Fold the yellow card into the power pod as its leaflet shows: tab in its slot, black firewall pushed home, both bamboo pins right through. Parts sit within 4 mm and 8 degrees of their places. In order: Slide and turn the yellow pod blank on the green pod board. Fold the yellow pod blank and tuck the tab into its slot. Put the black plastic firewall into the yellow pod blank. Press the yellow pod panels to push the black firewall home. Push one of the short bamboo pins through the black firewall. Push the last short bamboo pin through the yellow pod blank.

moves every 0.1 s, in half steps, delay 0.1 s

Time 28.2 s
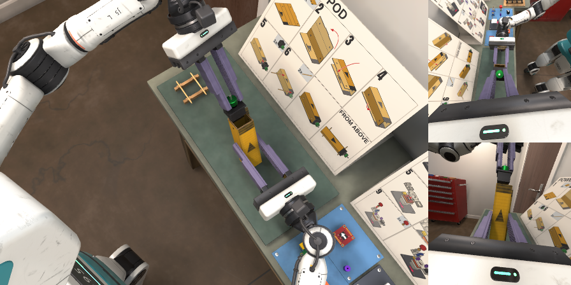C571 R516709319446508584584500554040e531712191 L511679326540577450426494433021e420658337

L512506489
R500500500 L506510494
L503512495
L504516493500502500500
L504520493
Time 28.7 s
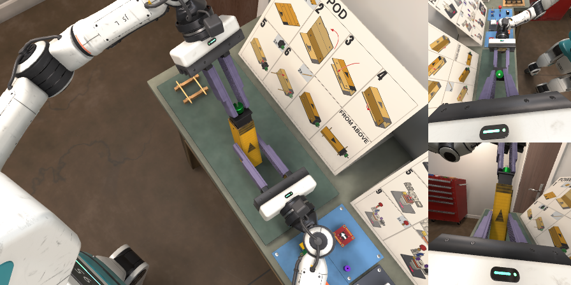C571 R516710318446508584584500554040e531712190 L513682324539577449425495434021e421660336

L504526491
L505530489
L505524492
L503514495
hold
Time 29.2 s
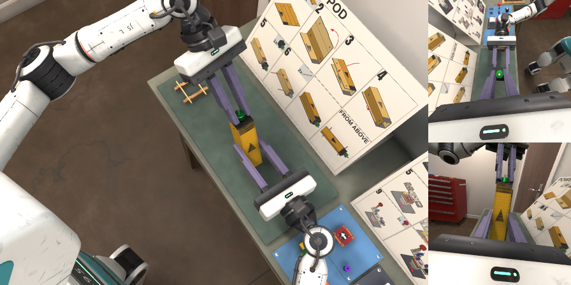C571 R516709318446508584584500554040e531712190 L514687323539577449425494434021e420663336

hold
L501504498
hold
L501502498500500500519
L501498498
L500496500
L500496500
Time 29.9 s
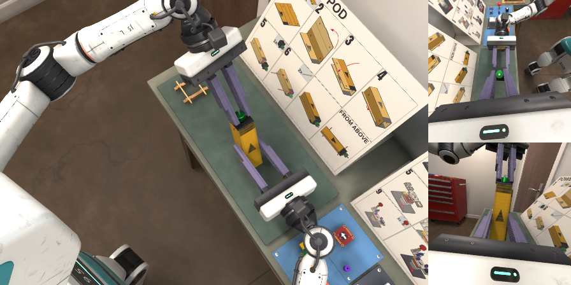C571 R516709318446508584584500554040e531712190 L514687323539577449425494434021e421663336

L498492503
L489466517503500499500
R500502500498500499500 L479444536504502501500
R498506506487506494500 L466472556509502501500
R497510512475510486500 L457520570513504502475
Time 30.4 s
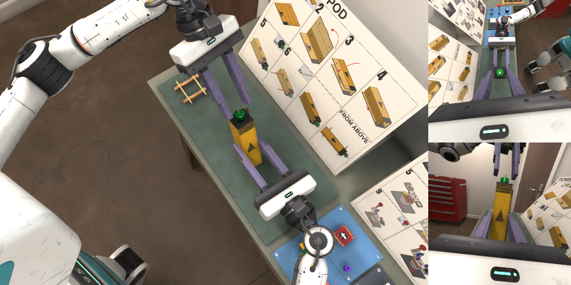C571 R516710319447510584584501554040e533711190 L510679328539578451424496435040e419657337

R497512512472512484500 L453550576515506503500
R498512511471514486500 L454562575515506503500
R499512509471514486500 L455570573516504501500
R499512509473516487500 L457574570516504501500
R499514509472518489500 L460576569515506503500
